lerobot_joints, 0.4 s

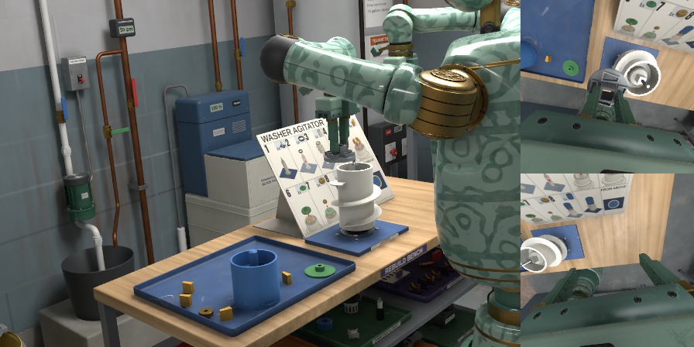R joints 137 63 -119 111 -107 111 -173, 426 -331 318, 0 0 -100, 0 -100 0, 110. L joints 113 12 -99 97 136 -100 -72, 426 -5 263, 1 1 -100, -11 -99 -1, 26. Torso joints 336. Base. Camera -400 1300 613, 62 -75 -25, -78 -62 -8
{"right_j1.pos": 137.3, "right_j2.pos": 63.0, "right_j3.pos": -119.3, "right_j4.pos": 110.8, "right_j5.pos": -107.3, "right_j6.pos": 111.1, "right_j7.pos": -172.7, "right_grip.pos": 100, "left_j1.pos": 113.4, "left_j2.pos": 11.5, "left_j3.pos": -98.9, "left_j4.pos": 97.3, "left_j5.pos": 135.5, "left_j6.pos": -99.8, "left_j7.pos": -72.2, "left_grip.pos": 24, "t1.pos": 336.5, "forward.pos": 0.0, "left.pos": 0.0, "turn_left.pos": 0.0}

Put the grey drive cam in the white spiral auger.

{"right_j1.pos": 137.3, "right_j2.pos": 62.9, "right_j3.pos": -119.2, "right_j4.pos": 110.8, "right_j5.pos": -107.2, "right_j6.pos": 111.1, "right_j7.pos": -172.6, "right_grip.pos": 100, "left_j1.pos": 115.4, "left_j2.pos": 0.2, "left_j3.pos": -97.4, "left_j4.pos": 91.8, "left_j5.pos": 138.1, "left_j6.pos": -99.1, "left_j7.pos": -66.4, "left_grip.pos": 0, "t1.pos": 336.5, "forward.pos": 0.0, "left.pos": -0.1, "turn_left.pos": 0.0}
